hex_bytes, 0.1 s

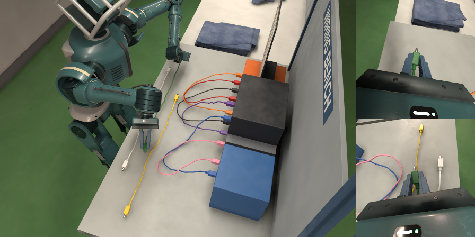R -112 1097 774, 1 62 -78, -100 1 0, 17. L 64 1081 1381, 32 62 72, 92 0 -40, 17. Base. Camera 1166, 2 76 65, 100 -3 0

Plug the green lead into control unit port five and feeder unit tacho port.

8CE7DC8658417FC7CCFF27FB8727227B3807843FFF800800800
